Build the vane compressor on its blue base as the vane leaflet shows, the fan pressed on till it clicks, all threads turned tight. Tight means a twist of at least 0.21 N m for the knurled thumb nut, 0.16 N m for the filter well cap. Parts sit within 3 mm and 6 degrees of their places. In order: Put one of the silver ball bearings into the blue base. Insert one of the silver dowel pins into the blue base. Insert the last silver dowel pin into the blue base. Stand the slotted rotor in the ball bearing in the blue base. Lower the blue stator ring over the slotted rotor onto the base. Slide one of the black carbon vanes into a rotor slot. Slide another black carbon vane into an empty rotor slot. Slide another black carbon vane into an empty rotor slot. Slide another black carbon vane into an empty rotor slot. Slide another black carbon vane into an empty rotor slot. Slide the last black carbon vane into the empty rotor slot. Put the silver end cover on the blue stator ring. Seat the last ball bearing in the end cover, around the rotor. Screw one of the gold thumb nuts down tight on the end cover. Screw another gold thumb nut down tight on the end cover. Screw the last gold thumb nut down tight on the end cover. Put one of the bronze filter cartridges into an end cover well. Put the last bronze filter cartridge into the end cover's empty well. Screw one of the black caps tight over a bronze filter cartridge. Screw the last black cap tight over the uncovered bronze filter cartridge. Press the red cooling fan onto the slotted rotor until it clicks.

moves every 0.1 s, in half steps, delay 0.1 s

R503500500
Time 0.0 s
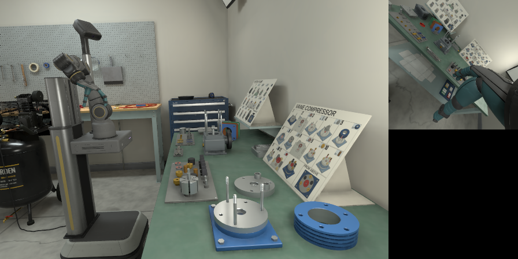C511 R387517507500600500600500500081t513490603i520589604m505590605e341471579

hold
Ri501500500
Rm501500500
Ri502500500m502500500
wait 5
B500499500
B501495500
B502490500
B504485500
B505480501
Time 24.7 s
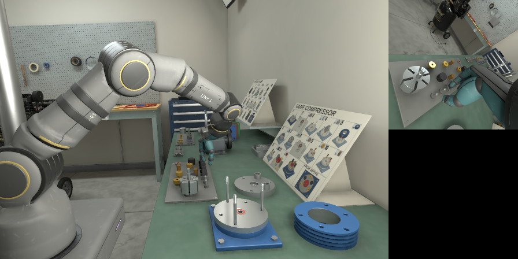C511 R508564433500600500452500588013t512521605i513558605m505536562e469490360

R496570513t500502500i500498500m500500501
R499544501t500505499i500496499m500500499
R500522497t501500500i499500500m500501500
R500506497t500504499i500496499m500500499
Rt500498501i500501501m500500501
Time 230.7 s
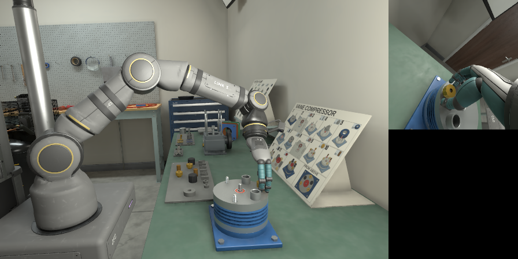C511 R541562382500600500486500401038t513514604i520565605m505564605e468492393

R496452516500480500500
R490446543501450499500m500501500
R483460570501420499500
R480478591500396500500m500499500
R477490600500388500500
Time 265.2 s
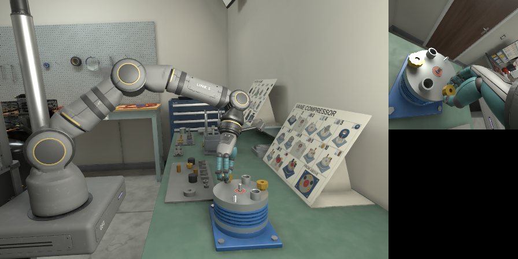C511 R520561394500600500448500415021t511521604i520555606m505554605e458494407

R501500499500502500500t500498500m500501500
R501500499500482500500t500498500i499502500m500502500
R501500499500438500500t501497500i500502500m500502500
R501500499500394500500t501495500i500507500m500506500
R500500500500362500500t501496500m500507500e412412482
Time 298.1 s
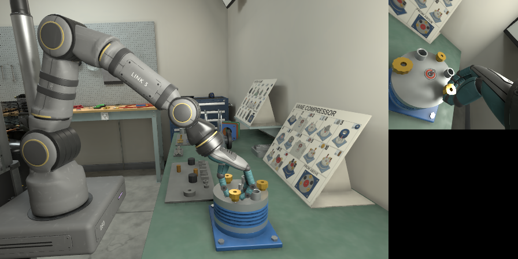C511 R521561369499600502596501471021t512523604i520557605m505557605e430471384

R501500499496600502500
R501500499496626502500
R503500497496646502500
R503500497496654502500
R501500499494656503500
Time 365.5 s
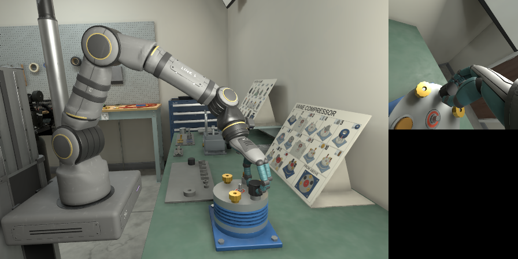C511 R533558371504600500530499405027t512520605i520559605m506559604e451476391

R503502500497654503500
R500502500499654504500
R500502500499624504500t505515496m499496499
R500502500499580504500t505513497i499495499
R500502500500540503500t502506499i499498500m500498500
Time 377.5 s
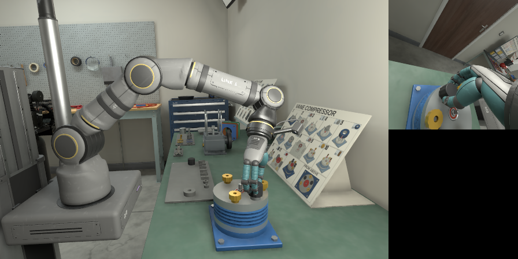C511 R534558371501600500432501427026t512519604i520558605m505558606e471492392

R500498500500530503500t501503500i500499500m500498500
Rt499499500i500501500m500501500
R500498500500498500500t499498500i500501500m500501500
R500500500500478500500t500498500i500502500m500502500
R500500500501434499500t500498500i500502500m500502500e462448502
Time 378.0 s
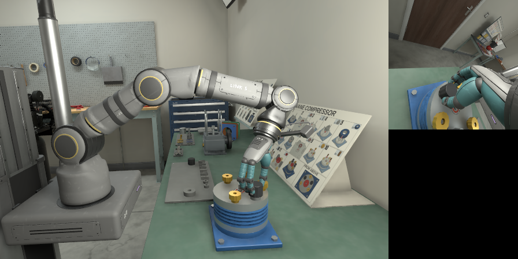C511 R534558371500600500419500441030t511517604i520560605m505559606e476499392

R500500500500390500500t500495500i500506500m500507500
R500498500501360499500t501496500i500505500m500506499
R499496501499348499500t501498500
R499498501500344500500
R499498501500344500500
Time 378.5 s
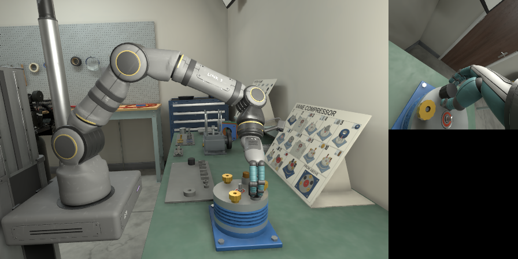C511 R534558371500600501489501401040t512513604i520565605m505566605e463484393

R499500501500344500500
R499498501501348499500m500499500
R499498499501364499500
R500498497501380499500e454486462
R501500496500394497500
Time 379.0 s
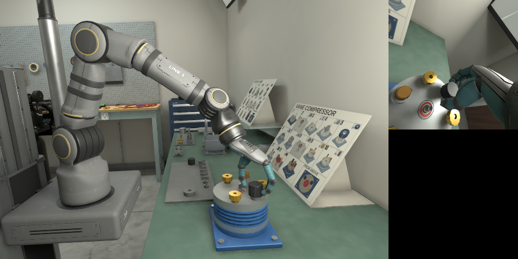C511 R533559372498600500582502443040t512513604i520565605m505566605e444473391

R504500496501396499500
R504498496503396497500e476534372
R506494497504390498500
R506490497506376497500
R506488497506362497500
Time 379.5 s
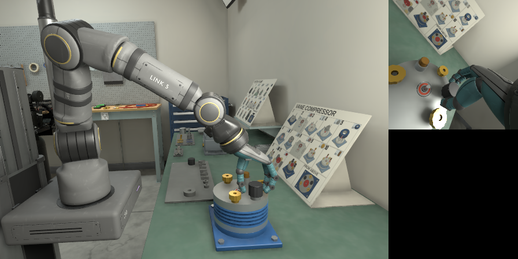C511 R533560372498600498600503508040t512513604i520565605m505565605e439476372

R503490494506350497500
R501494493504346498500
R500500494504344501500
R500502497504344501500t500503500i500496500m500497500
R500504500503344503500t500505500i500495500m500495500
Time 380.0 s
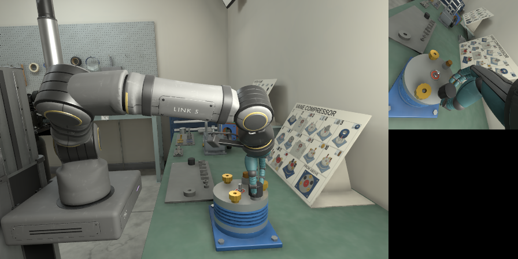C511 R534558371501600498544502590040t512513604i520565605m505565605e447502348

R499502501503356503500i500495500
R496502502502398504500t500505500i500494500m500496500
Rt500504500i500499500m500496500
R496500499t500504500m500496500
Rt500499500m500495500
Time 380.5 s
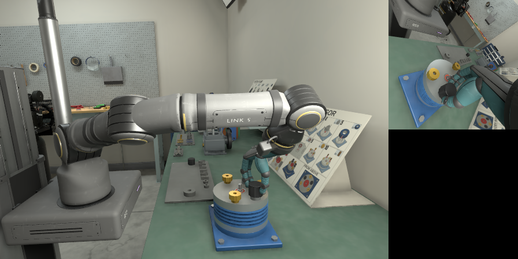C511 R534558371501600500457501590029t512518605i520560606m505559605e470515359

Rt501504499i499496499m500499499
Rt501509498i499493499m500497499
R500500497500530500500t502520495i499489498m500493497e474494472
R501500499500578500500t504530489i498485496m500486495
R500498500500624500500t503525492i498487497m500489496
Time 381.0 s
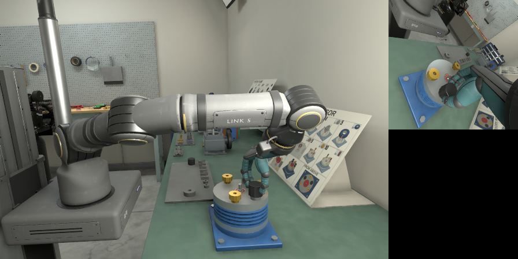C511 R534558371500600500464501593026t512520604i520558605m505558605e470515359

R500498500500648500500t504526491i498486496m499487495e362428427
R499498501503656500500t504529489i498484495m499486495
R499498501503658500500t504532486i498482494m499484493
R499500501501658499500m500485494
R499500501501658499500
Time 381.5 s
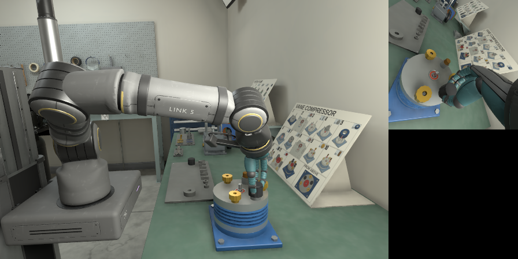C511 R534558371499600499553501585025t513520604i521558605m505557605e445501347

R499502501501646499500
R499504501501630499500
R499504501500614500500
R500502500500606500500
R500500500500602500500
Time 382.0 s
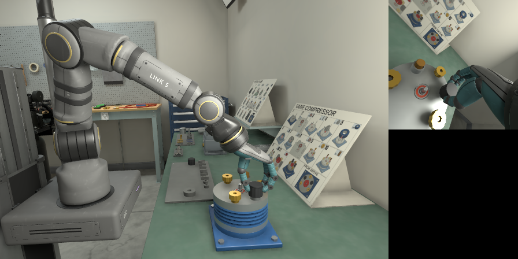C511 R534559371498600500600501494024t510521604i521557605m505558605e439476373

R500500500499602499500
R500500500499610499500t508532487
R500500500497626500500e547514531
R501500499497644500500
R503500500497654500500
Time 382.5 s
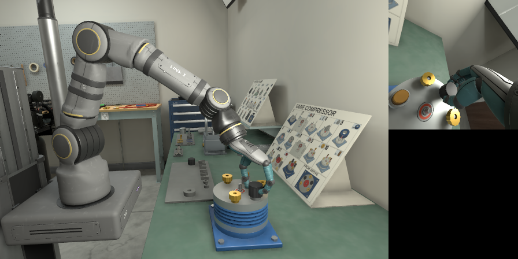C511 R533558371499600502566502425024t512521604i522558605m505558605e445473391

R503500500497658500500
R501500501497658500500
R500500500499658501500
R500500500499656501500
R500500500499636501500
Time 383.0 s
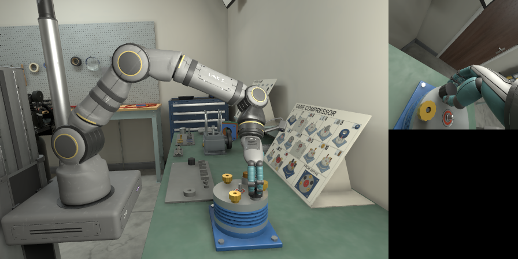C511 R533558371501600501461501408024t512520604i521557605m505557605e464485394

R500500500499594501500
R501500499499552501500t504519494i498490497m500492497
R501498499500524500500t500502500i500499500m500499500
R501498499500508500500t500499500i500501500m500501500
R501498499500496500500t500499500i500501500m500501500
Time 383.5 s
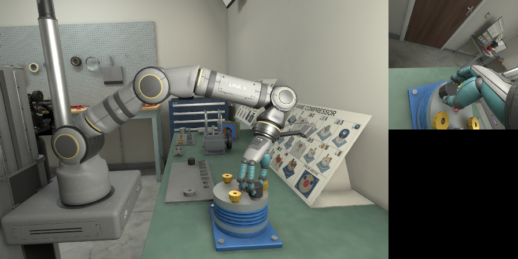C511 R534558371501600500419500442027t511519604i522558605m505559605e476498393

R500500500500468500500t501499500i500502500m500502500e486476500
R500500500500428500500t501498500i500502500m500502500
R500500500500392500500t501493500i499507500m500507500
R499498499500370500500i499506500
R499498501500364500500t501496500i499504500m500504500
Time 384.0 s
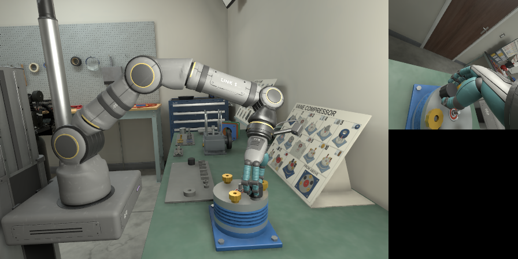C511 R534559371501600500449501414036t512514604i521563605m505564605e471492393

R499498499500362500500t501499500i499501500e404424491
R499498501500362500500t501501500
R500500500500362500500t500501500
R499500501500364500500t500506500i500495500m500495500
R499500501501370499500
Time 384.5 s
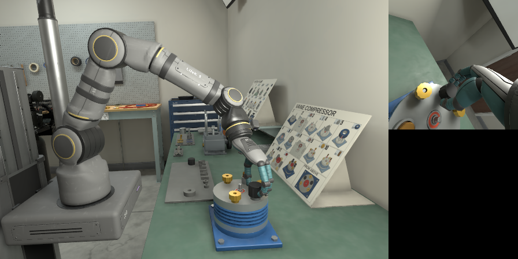C511 R534558371499600500535500406041t513513604i520566605m505566605e452476392

R500498500501384499500i500495500m500495500
R500498497500424497500t500504500i500495500m500495500
R503498497500462497500t500504500i500499500m501500500
hold
Rt500501500i499497500m500498500
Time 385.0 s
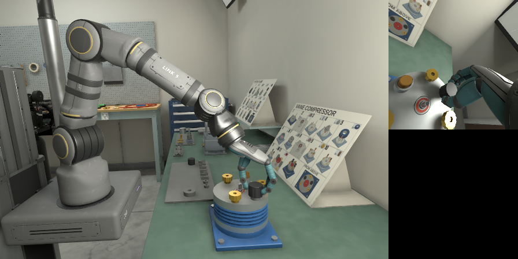C511 R533559371500600499588500453029t513519605i520561606m505561605e442472390

Rt501514497i499490498m499491498
Rt503527491i498484496m499485495
Rt504533486i498482494m499483493
hold
R500500500501528501500t504533486i497481494m500483493
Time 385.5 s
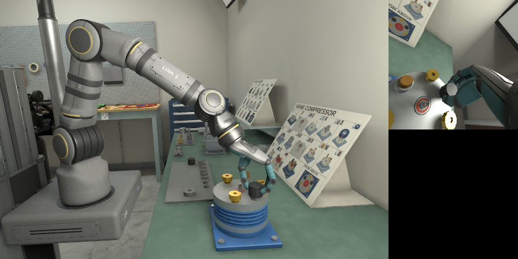C511 R534559371500600500588500453025t513521604i520558605m505558605e442472390

R501500499501568501500
R501500499500602500500
R501500499497620500500
R500498500497614500500e564530508
R500500500497602500500
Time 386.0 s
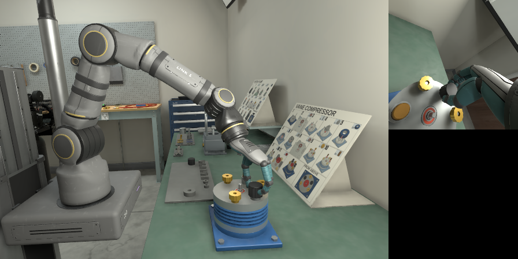C511 R534559371500600501551501414025t512521604i520558606m506558605e447474393

R499500499500588500500
R499500499500582500500
R497500497500562500500
R496500499499538501500t509533486i497483494
Rt511533486
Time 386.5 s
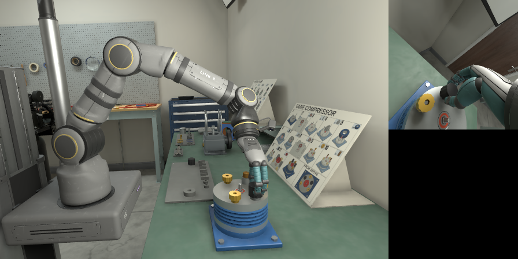C511 R534559371501600501498501400024t507521604i521557605m507559605e459481393

hold
Rt513533485m498482492
hold
Rt509523493i498489497m498488496
Rt501506499i499497499m500497499
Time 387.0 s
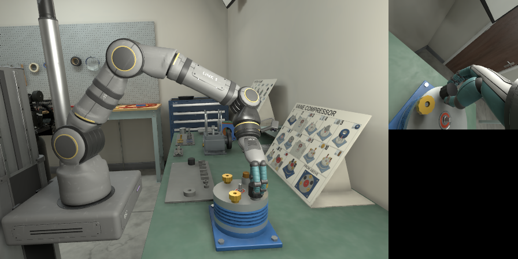C511 R534559371500600500492500400024t508521604i521557605m507559605e461482394

Rt499500500i500501500m500501500
Rt499499500i499502500m501501500
Rt499499500i499502500m500502500
Rt499498500i500502500m500503500
Rt501493500i500506500m500506500
Rt503491500i499509500m499508500
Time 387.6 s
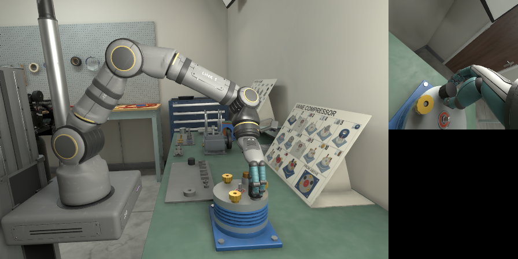C511 R533559371500600500491500400030t507518604i521560606m507562605e461482394

Rt505494500i499506500m499504500
hold
Rt503500500m499499500
hold
hold
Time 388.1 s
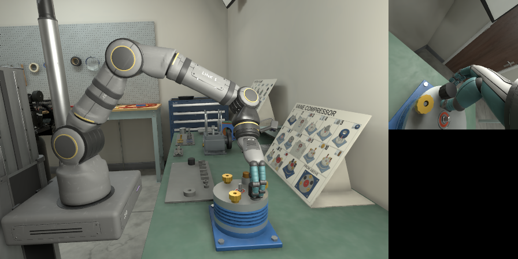C511 R533559371500600500491500400044t512511604i520567606m506568606e461482394

hold
R503472503500498500500
R505450513500490500500
R510444548500466500500
R515460586500438500500
R520480616500418500500
R523492630500408500500
